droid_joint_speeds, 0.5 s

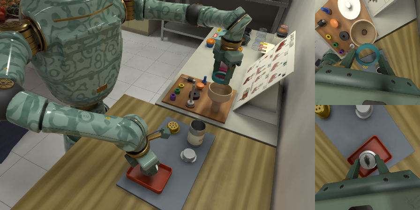R joints 103 36 -110 81 -91 67 -55, 583 -169 69, 7 31 -95, 97 -26 -1, 45. L joints 97 33 -71 73 134 -134 149, 590 236 214, 0 -1 -100, 87 -50 0, 65. Torso joints 286. Base. Camera 846 -494 692, -45 60 -66, 77 64 5

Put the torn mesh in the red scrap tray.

[-0.04, -0.01, 0.00, -0.03, 0.00, -0.03, 0.00, 0.63, 0.00, 0.00, 0.00, 0.00, 0.00, 0.00, 0.00, 0.48, 0.000, 0.000, 0.000, 0.000]
